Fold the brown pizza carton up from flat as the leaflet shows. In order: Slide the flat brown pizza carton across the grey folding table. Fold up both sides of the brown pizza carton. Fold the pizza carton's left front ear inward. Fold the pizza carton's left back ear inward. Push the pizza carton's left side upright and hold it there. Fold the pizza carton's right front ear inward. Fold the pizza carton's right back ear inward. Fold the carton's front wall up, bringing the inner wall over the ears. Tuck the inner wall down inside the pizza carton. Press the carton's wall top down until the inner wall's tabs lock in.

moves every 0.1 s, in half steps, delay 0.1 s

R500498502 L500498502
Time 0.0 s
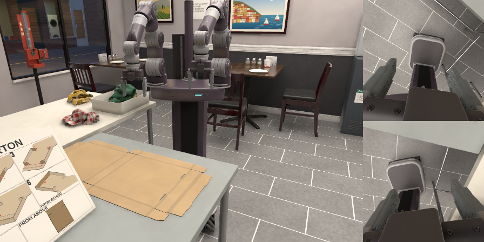C521 R439588572500600501401500510094e456485622 L522577561500600501401500511094e549484614

B500502499
B500506496
B500512492
B501518489
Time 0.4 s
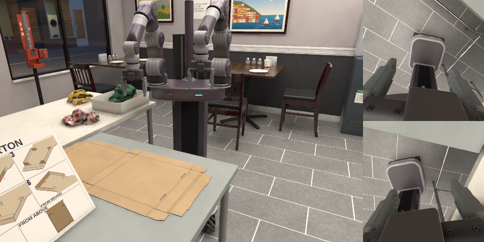C521 R440588573500600501401500511094e457485622 L522577561500600501401500511094e550484614

B501525485
L506500500 B501531481
R504498500 B502536477
B502541474
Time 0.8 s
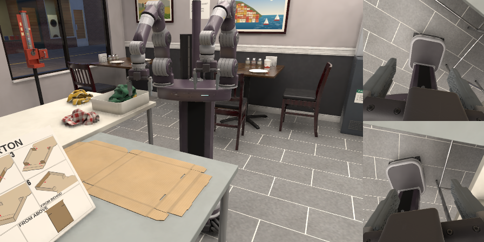C521 R448588574500600501401500516094e466485623 L530577559500600501401500516094e558484611

B503547471
B503552468
B503556465
B503559463
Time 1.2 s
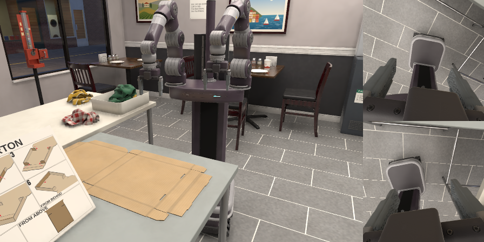C521 R462588576500600500403500525094e483485623 L542577554500600501403500525094e574484603

B504562461
B505566459
B505569458
B505572456
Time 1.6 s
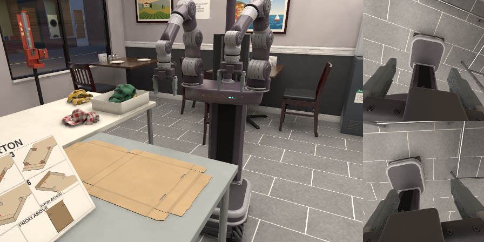C521 R481588578500600500407500536094e507485621 L557577546500600501407500536094e595484591

B504572455
B505574453
B505574453
B505575453
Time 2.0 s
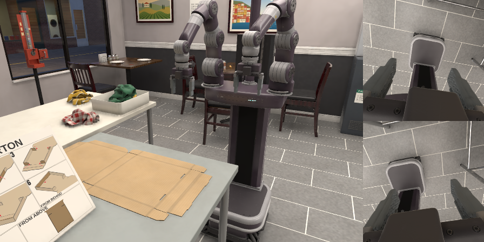C521 R503588576500600500413500549094e534485616 L574577534500600501413500549094e617484574

B505573454
B505572455
B505572456
B505570457
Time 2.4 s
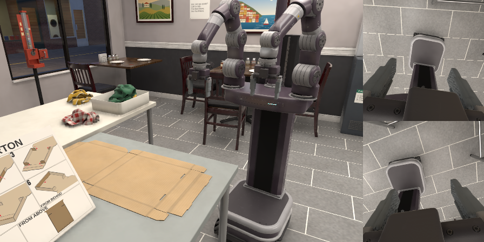C521 R524588571500600500420500560094e560485606 L589577520500600501420500560094e637484554

B505567458
B504563460
B503561462
B503557465
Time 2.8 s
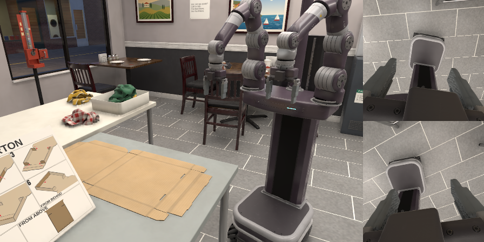C521 R542588564500600500428500569094e583485595 L601577505500600501428500570094e653484533

B503552467
B503548470
B502543473
B502537477
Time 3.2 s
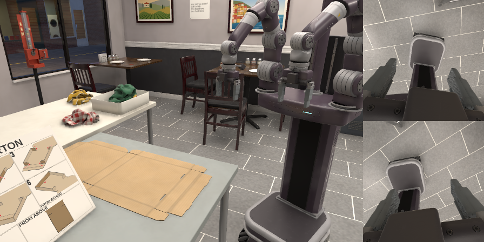C521 R557588557500600500436500577094e603485581 L609577492500600501436500577094e665484511

B501531481
B501526484
B501520487
B501514491
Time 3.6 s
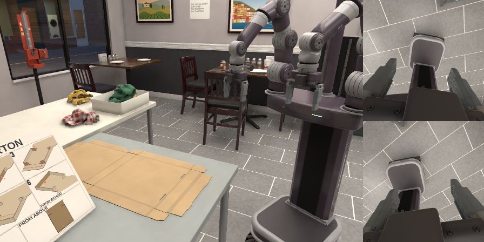C521 R564588553500600500439500580094e610485576 L612577486500600501440499580094e669484504

B500508495
B500504498
R500500504 B502505495
B504510489
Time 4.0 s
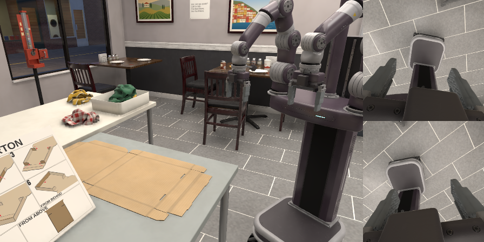C521 R565588552500600500441500580094e613485573 L613577484500600501441500581094e670484500

B506518481
B509525475
B511531469
B514536463
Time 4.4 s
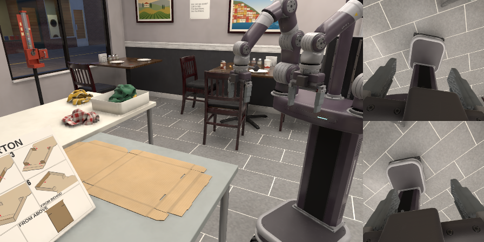C521 R568588550501600500446500584094e616485569 L611577479500600501446500584094e670484493

B516541457
B518546452
B519550447
B521555442
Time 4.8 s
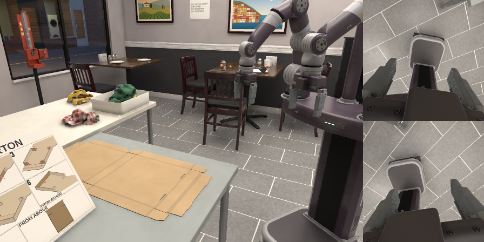C521 R574588544501600500459500591094e625485554 L606577467501600500459500591094e665484470

B523559439
B525562436
B526563433
B527565430
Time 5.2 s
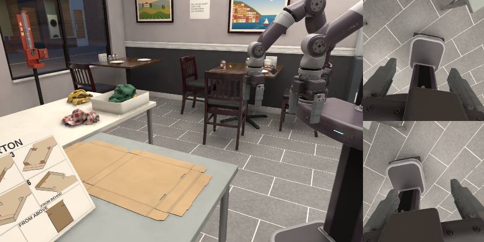C521 R580588535500600500475500597094e631485539 L599577454500600500475500597094e659484451

B528567429
B528569429
B527568429
B527568428
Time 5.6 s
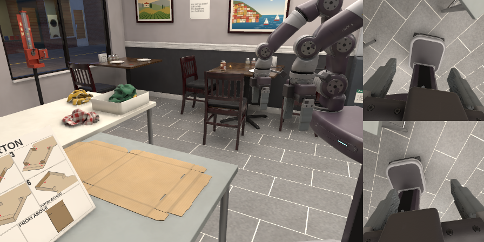C521 R585588523500600500496500600094e636485517 L586577440501600500496500600094e645484425

B527567429
B527565432
B526563434
B524560437
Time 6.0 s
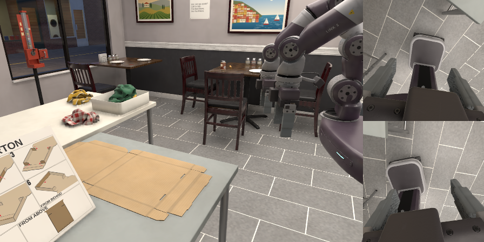C521 R587588511500600500517500599094e636485494 L571577429501600500517500599094e625484402

B523557440
B521554444
B519550448
B517544454
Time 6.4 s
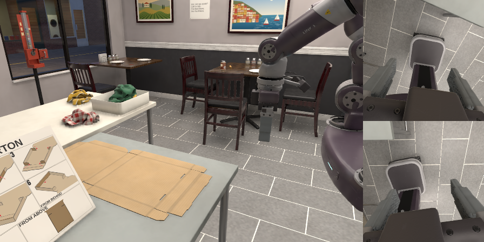C521 R587588500501600500534500594094e632485475 L557577423501600500534500594094e605484386

B515539459
B513534465
B510528471
B508522477
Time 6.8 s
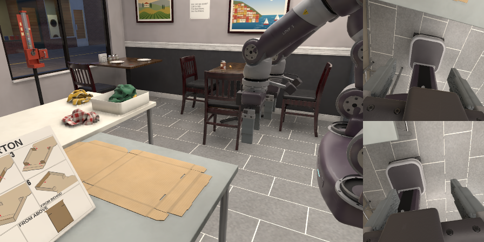C521 R586588494501600500544500590094e627485462 L547577420501600500545500589094e589484377

B505516484
B503509490
hold
hold
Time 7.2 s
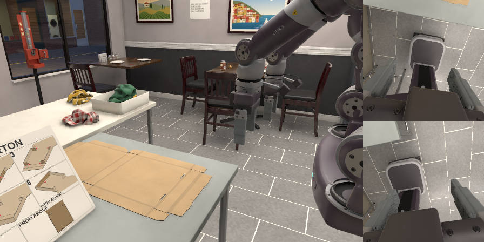C521 R586588491501600500548500588094e625485457 L543577419501600500549499587094e582484374

hold
hold
hold
R467512486 L476518500
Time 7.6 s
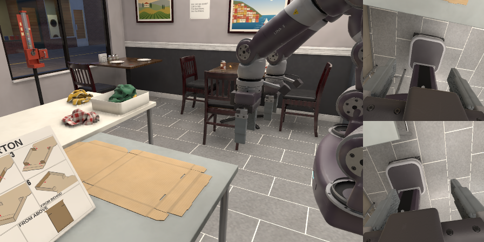C521 R586588492500600500548500588094e625485457 L544577420501600500548500587094e582484375

R436528476500500500497 L454538503500500500497
R420536472 L442546508
R418534472 L440546508500500500497
R422532471 L444546506
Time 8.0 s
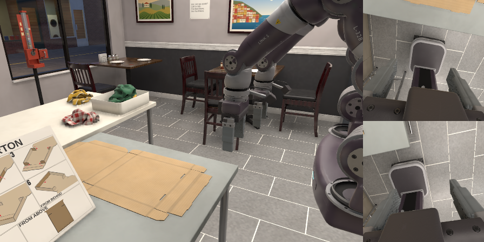C521 R573594487501600500548500588091e616487460 L535584421501600500549500587090e575486380

R424532469500500502497 L446546504
R424532469 L446544504
R422534470 L444544504500498502497
R422534471 L442544506
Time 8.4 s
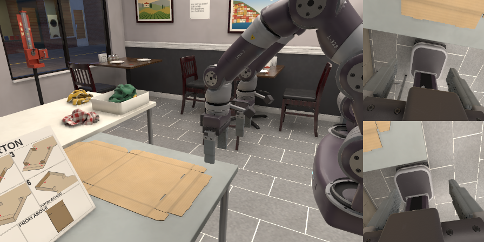C521 R556601481501600500548499588088e603493462 L523594422502600500548499588087e564492387

R422532471500498502497 L444546506
R424532471 L444546506
R424532469 L444544506502500502496
R422532471 L444544506
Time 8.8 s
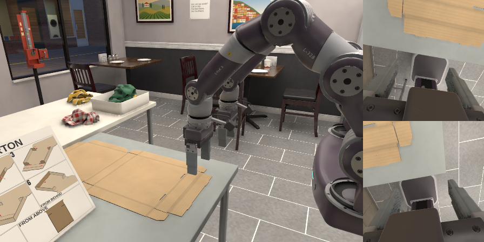C521 R537609475502600500548499588085e586504460 L509605424502600500548499588083e550502393

R422532471498500504497 L444544506
R422534471 L444546506
R424532471500500502500 L446544506500500504497
R424532471 L446544506
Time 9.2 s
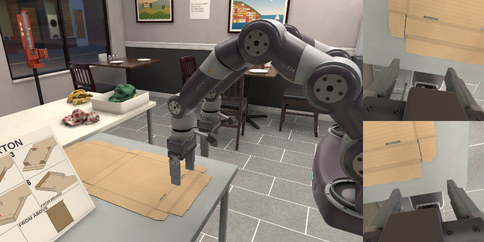C521 R523616469501600500548500588082e577513459 L498614425501600500548499588080e543510396

R428530473 L448542506500500502500
R455520483 L468526504
R485506493500500502497 L490508501
R500496498500500504497
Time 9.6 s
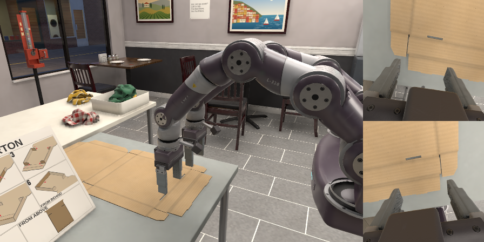C521 R510622465501600500548499588081e568525456 L489622426501600500548499588080e535519398

R504496500 L504496500
hold
hold
hold
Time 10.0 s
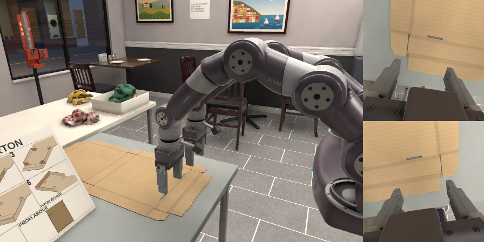C521 R511621465500600500548500588079e568525456 L490621426500600500548500588080e535519398

R502498500
hold
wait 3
R504496500 L504496500
hold
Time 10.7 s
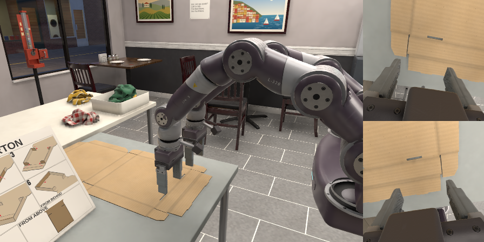C521 R511621465500600500548500588079e568525456 L490621426500600500548500588080e535519398

hold
hold
hold
R469512516507500514500 L471510520507500514500
R438526532514500527500 L443522538516500529500
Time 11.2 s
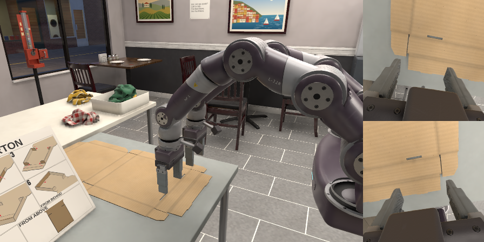C521 R511621465500600500548500588079e568525456 L490621426500600500548500588080e535519398

R425536541519500535500 L429532545519500535500
R427538539519500535500 L431536545518500533500
R438542532516500527500 L441540538514500527500
R454544525511500519500 L454544529509500519500
